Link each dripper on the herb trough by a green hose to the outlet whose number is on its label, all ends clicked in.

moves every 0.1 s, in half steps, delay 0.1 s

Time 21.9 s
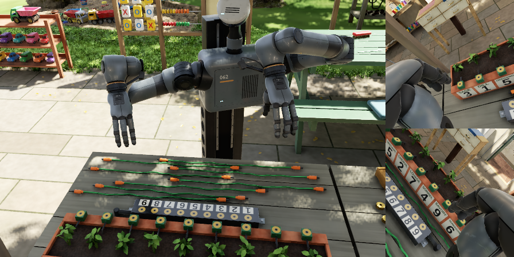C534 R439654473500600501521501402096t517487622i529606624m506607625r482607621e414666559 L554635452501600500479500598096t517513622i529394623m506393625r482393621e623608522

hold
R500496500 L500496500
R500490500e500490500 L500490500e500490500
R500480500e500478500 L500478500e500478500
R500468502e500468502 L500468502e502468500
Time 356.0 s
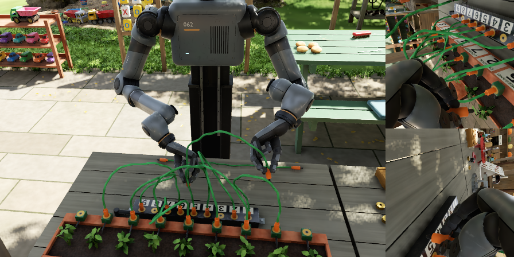C534 R490696459504577436600498504004t516537623i525560625m506556624r487542557e424656565 L548655421497560420598486486004t516464624i524443625m506444625r486457556e595652533

R592494451491504496500e578518458 L596560452509496515500e514484479
R565504446492504498500 L582558450511496515500
R539514444492504498500e534496453 L565558452511494515500
R516520442492504498500e506488450 L540552454509494513500
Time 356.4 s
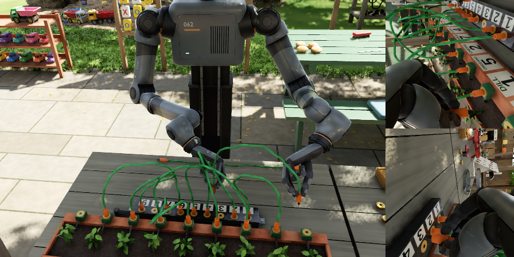C534 R510694448503573431600496500004t516537623i525560625m506556624r486543556e440660555 L568669411493565424599499489003t516464624i524444625m506444625r486457556e597648529

R501522447493504496500e500488457 L518544461507496512500
R493518461495504497500e503492472 L503530470506496508500
R496510476 L500518482505498505500
R499502489 L499508494
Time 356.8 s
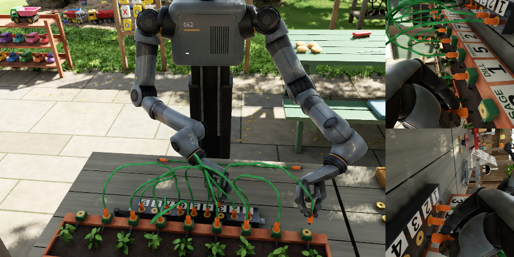C534 R512699437502569428600494498004t516537623i525560625m506556624r486543556e442658546 L574678402489568428599508493003t516464624i524444625m506444625r486457556e595645520

L500502500
hold
hold
hold
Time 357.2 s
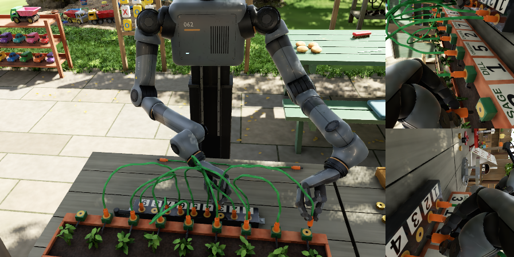C534 R512699436502569428600494497004t516537623i525560625m506556624r486543556e442658545 L574679401488569428599509493003t516464624i524444625m506444625r486457556e594644518

R505506495 L499504498506500499500
R509512490e501494486 L497508495510500500500
R509514490e498492483 L496510491512500501500
R504514493e495494486 L494510492510502500500
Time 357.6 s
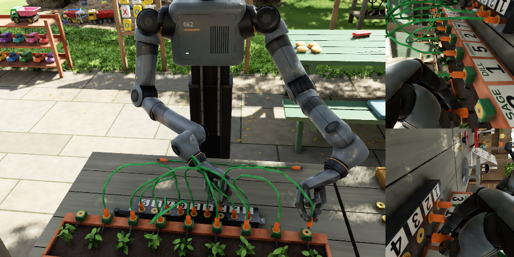C534 R513700435502569427600494497004t516537623i525560625m506556624r486543556e443657543 L573680401488571431599510493003t516464624i524444625m506444625r486457556e594643517

R503512497e498496491 L495504495506502499500
R500508500e499498496
R500508502
R500508500
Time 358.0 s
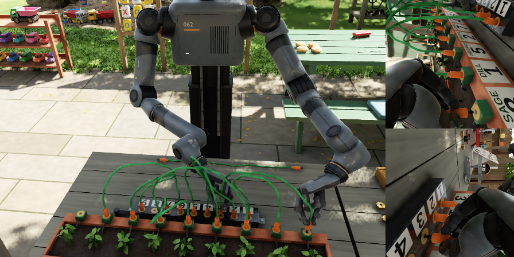C534 R513703434502569428600494497004t516537623i525560625m506556624r486543556e442656541 L572682399488575435599510493003t516464624i524444625m506444625r486457556e593641513

R502508500
R500510500
hold
hold
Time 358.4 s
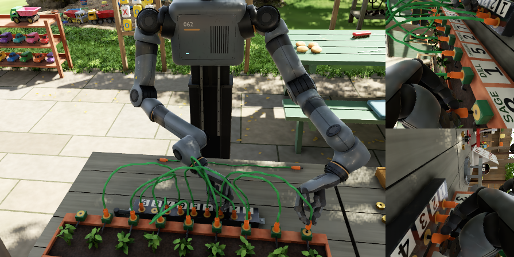C534 R514704434502569427600494497004t516537623i525560625m506556624r486543556e443656541 L572682400488575435599510493003t516464624i524444625m506444625r486457556e593641513

hold
hold
hold
hold
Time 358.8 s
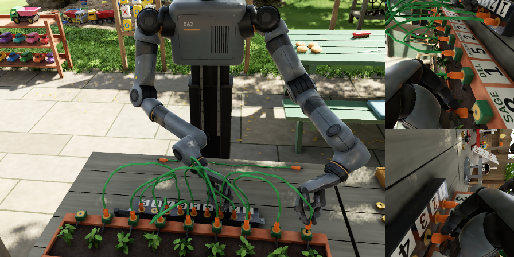C534 R514704434502569427600494497004t516537623i525560625m506556624r486543556e443656541 L572682400488575435599510493003t516464624i524444625m506444625r486457556e593641513

L500502498
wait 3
L499500498
L499502498
L500506498
L500508498
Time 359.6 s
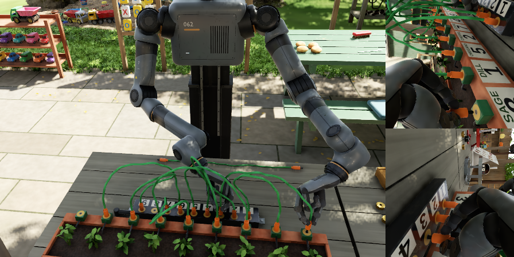C534 R514704434502569427600494498004t516538623i525560625m506556624r486543556e442656541 L572682400488575435599510493003t516464624i524444625m506444625r486457556e593641513

L500510498
L500510498
L498510500
L498510500
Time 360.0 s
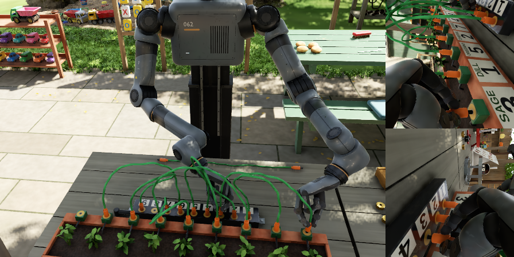C534 R514704434502569427600494498004t516538623i525560625m506556624r486543556e442656541 L573684399488575435599510493003t516464624i524444625m506444625r486457556e592641513

hold
hold
hold
R497514497504500501500t505529486i499484494m500486492 L503514497502500500500t505468486i499517493m500516491
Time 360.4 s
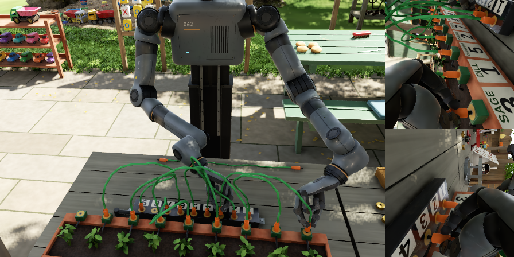C534 R514704434502568427600494498004t516538623i525560625m506556624r486543556e442656541 L572684399488575434599510493003t516464623i524444625m506444625r486457556e592641513

R495522495508500502500t507540477i498478490m500480488 L503522495503500503500t507458476i498523489m500521487
R494530492508500502500t508541476 L505530495t508457475i498524488m500522486
R490534491i498477490 L506534491
R485540492m500479488 L509540490
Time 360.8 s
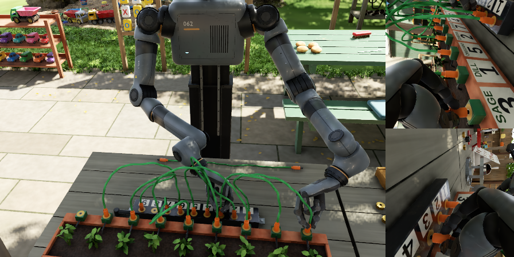C534 R514705434503570429600494498003t515539623i525560624m506556624r486543556e443655539 L573685399486574435599512493002t515463623i524444625m506444625r486457556e591640511

R484546490 L509546490
R484550488 L510544486
R484544488 L512544484
R488532489507502506500 L509532488
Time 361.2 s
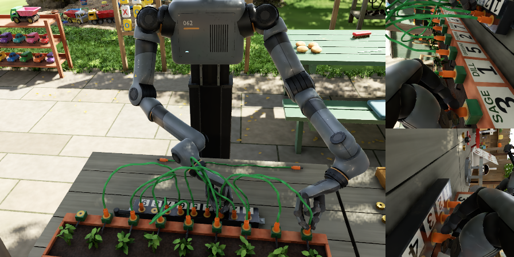C534 R513707434504569428600492498002t515539622i525560625m506556624r486543556e442655538 L573686399486574434599512492002t515462623i524444625m506443625r486457556e590638510

R494518492 L504518491
R499506494 L501506494
R503498497 L499496498
L497498497
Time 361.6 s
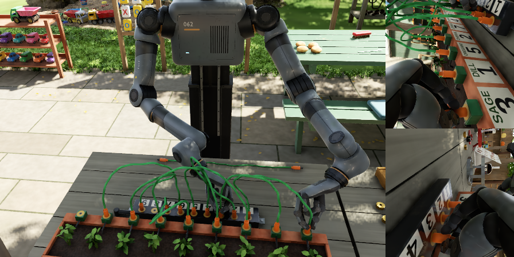C534 R513706434502571430600494497002t515539623i525560625m506556624r486543556e442655539 L573686399486575436599512493002t515462623i524444625m506443625r486457556e591640511

R501502496 L499502498
hold
hold
hold
Rt507537479i498479491m500481489r500500501 Lt508461479i498521490m500521488r500500501
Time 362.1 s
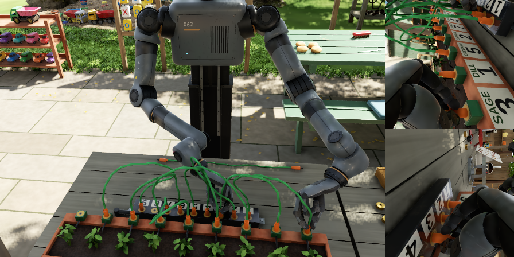C534 R514706434502572430600495497002t515539623i525560625m506556624r486543556e443655539 L573686400487575436599511493002t515463623i524444625m506443625r486457556e591640512

Rt504519492i499490496m500493495r500499505 Lt504480491i499508496m500508494r500501505
Rt502496499i500503499m500507499r500497507 Lt502503499i501493499m500494498r500503507
Rt502487501i501508500m500512500r500499506 Lt502512501i501488500m500489500r500501506
Rt501486501i501508500m500512500r500500507 Lt502514501i501488500m500489500r500500507
Rt501488501i501507501m500508501r500500507 Lr500500507
